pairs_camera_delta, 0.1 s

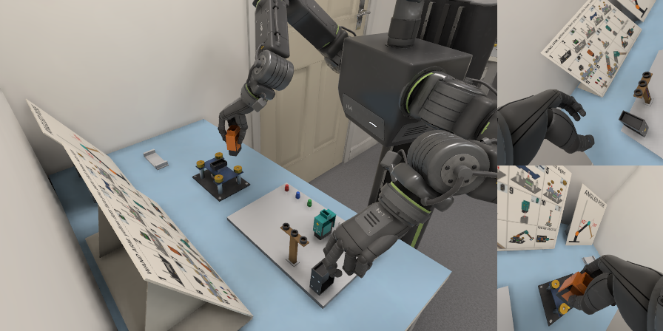R -36 -66 770, 4 82 57, -95 -15 29, 15, tips 13 25 104, 20 53 106, 5 53 105, -8 36 47, -18 35 43. L 155 151 470, 4 82 58, 96 -20 21, 32, tips 13 -17 105, 20 -62 105, 5 -62 105, -9 -34 56, -18 -33 50. Base. Camera 557, -4 -82 -57

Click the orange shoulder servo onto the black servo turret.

R: position x=-25 y=-6 z=+30 rotation rx=+1.0 ry=+10.1 rz=+7.3 grip=-14 thumb thumb_x=+2 thumb_y=+18 thumb_z=-6 index index_x=-1 index_y=-10 index_z=-3 middle middle_x=+0 middle_y=-7 middle_z=-3 ring ring_x=+0 ring_y=+0 ring_z=+0 little little_x=+0 little_y=+0 little_z=+0 | L: position x=+0 y=+0 z=+0 grip=+1 thumb thumb_x=+0 thumb_y=+0 thumb_z=+0 index index_x=+0 index_y=+0 index_z=+0 middle middle_x=+0 middle_y=+0 middle_z=+0 ring ring_x=+0 ring_y=+0 ring_z=+0 little little_x=+0 little_y=+0 little_z=+0 | base forward=+0 left=+0 turn_left=+0.0
